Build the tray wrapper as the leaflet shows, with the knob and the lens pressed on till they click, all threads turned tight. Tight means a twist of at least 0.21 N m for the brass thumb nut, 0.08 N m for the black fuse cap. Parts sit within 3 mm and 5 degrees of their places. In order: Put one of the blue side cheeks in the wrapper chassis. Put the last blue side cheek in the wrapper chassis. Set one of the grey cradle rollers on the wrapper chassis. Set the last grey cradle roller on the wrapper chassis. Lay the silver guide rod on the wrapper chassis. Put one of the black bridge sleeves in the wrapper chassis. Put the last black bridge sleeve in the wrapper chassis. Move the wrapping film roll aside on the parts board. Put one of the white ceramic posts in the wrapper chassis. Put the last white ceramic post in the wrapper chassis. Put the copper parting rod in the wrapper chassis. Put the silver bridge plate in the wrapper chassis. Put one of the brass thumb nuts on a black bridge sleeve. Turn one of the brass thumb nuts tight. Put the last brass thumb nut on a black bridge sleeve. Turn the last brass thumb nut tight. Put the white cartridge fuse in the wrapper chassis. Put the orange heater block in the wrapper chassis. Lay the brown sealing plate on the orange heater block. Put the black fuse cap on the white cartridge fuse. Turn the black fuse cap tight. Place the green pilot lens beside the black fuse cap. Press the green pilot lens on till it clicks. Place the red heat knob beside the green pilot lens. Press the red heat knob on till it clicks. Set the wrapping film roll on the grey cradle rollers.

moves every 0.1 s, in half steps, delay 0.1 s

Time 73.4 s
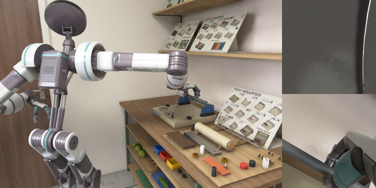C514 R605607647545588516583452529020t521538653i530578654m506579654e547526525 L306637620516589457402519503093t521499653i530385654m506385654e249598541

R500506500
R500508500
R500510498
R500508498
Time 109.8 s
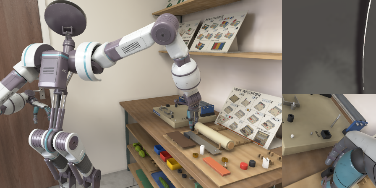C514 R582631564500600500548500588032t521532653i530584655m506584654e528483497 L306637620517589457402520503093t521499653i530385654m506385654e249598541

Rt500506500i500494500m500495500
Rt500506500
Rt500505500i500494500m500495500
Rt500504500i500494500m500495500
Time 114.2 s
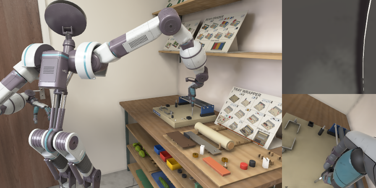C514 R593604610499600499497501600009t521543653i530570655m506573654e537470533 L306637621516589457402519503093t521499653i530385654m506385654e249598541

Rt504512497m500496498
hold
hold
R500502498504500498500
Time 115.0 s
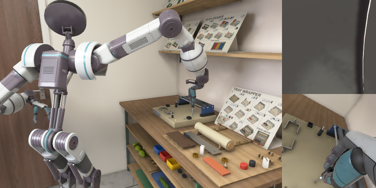C514 R593606610500600504498496600008t522543653i530570655m506573654e537474529 L306637620517589457402520503093t521499653i530385654m506385654e249598541

R500510502
R500510500
R500512498
R500512498
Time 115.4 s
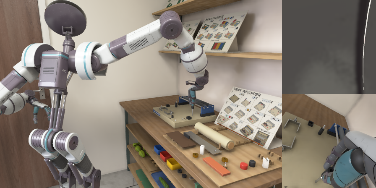C514 R593608610500600504497496600008t522543653i530570655m506573654e538475529 L306637620517589457402520503093t521499653i530385654m506385654e249598541

R500512500
R500510502
R500510500
R500510500
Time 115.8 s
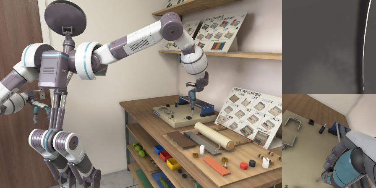C514 R593610610500600504497496600008t522543653i530570655m506573654e539477529 L306637620516589457402519503093t521499653i530385654m506385654e249598541

R500512500
R500512500t502512497
R498516500
R500500500
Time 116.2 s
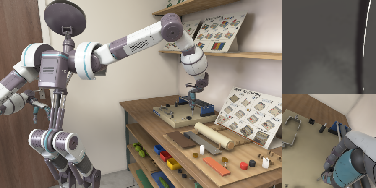C514 R593611610500600504497496600008t522543653i530570655m506572654e540479529 L306637620517589457402520503093t521499653i530385654m506385654e249598541

hold
hold
hold
hold
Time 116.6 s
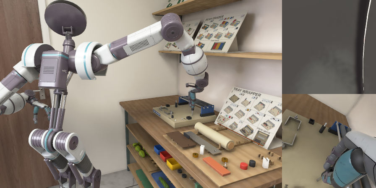C514 R593611610500600504497496600008t522542653i530570655m506572654e539478529 L306637620516589457402519503093t521499653i530385654m506385654e249598541

hold
R500504500
R498508500498500500500
R498512500
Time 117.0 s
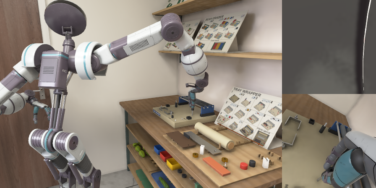C514 R593611610500600504498496600008t522543653i530570655m506572654e540478529 L306637620517589457402520503093t521499653i530385654m506385654e249598541

R498516500498500500500
R500500500500500500500
hold
hold
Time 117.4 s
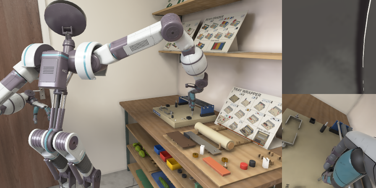C514 R593612610500600503497497600008t522543653i530570655m506572654e540478530 L306637620516589457402519503093t521499653i530385654m506385654e249598541

Rt501512496
hold
hold
R502502500498500500500
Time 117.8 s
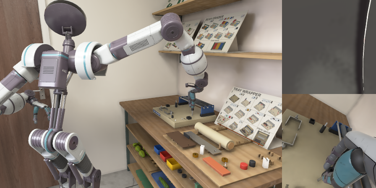C514 R593611610500600504497496600008t522543653i530570655m506573654e539478530 L306637620517589457402520503093t521499653i530385654m506385654e249598541

R502506500498500502500
R502510500500500504500
R502512500
R500512500
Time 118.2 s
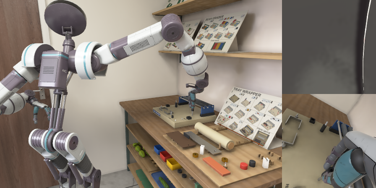C514 R593613610499600503497497600008t522543653i530570655m506573654e540479531 L306637620516589457402520503093t521499653i530385654m506385654e249598541

R500510500
R500510500
R500510500
R500510500
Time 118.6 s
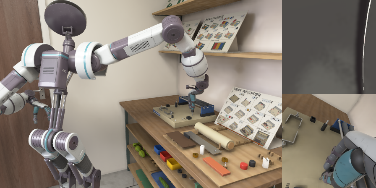C514 R593615610499600503497497600008t522543653i530570655m506573654e541481531 L306637620517589457402520503093t521499653i530385654m506385654e249598541

R500510498
R500510498
R500510500
R500512500
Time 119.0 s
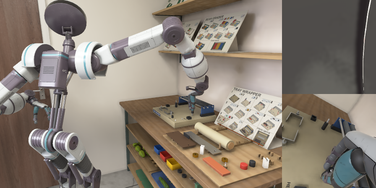C514 R593617610499600503497497600008t522543653i530570655m506573654e541482531 L306637620517589457402520503093t521499653i530385654m506385654e249598541

R500512500
R500510500
R500510500
R500510500
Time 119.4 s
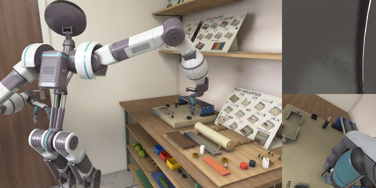C514 R593620610499600503497497600008t522543653i530570655m506573654e542484531 L306637620516589457402519503093t521499653i530385654m506385654e249598541

R500510500
R500510500
R500510500
R500508500
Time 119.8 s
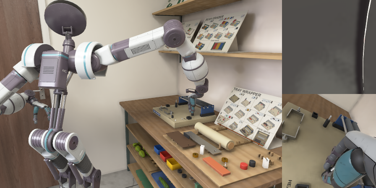C514 R593622610499600503497497600008t522543653i530570655m506573654e543486531 L306637620517589457402520503093t521499653i530385654m506385654e249598541

hold
hold
hold
Rt500507498i500495498m500498499
Rt500501500i500499500m500499500
